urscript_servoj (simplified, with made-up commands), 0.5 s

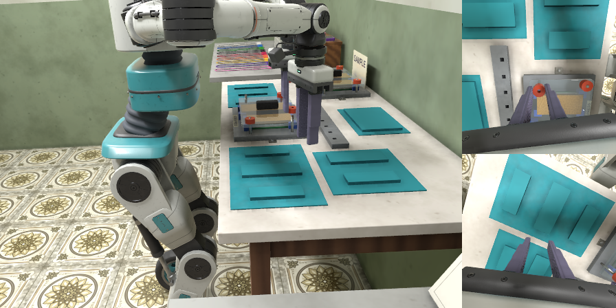R joints 105 69 -108 112 -86 85 -154, 411 -335 90, 0 0 -100, -29 96 0, 41. L joints 101 -7 -104 78 -76 78 1, 409 -104 88, 0 1 -100, -99 -15 0, 28. Torso joints 346. Base. Camera 247 -1225 437, -2 92 -40, 100 0 -5
right: servoj([1.8329, 1.1956, -1.8808, 1.9604, -1.5069, 1.4770, -2.6875])
right: rq_move(172)
left: servoj([1.7705, -0.1225, -1.8066, 1.3660, -1.3225, 1.3693, 0.0167])
left: rq_move(199)
set_torso([0.346])
set_base([0.000, 0.000, 0.0000])

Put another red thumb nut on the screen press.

left: servoj([1.7612, -0.1222, -1.8115, 1.3676, -1.3299, 1.3578, 0.0154])
left: rq_move(211)
set_base([0.000, 0.000, 0.0002])
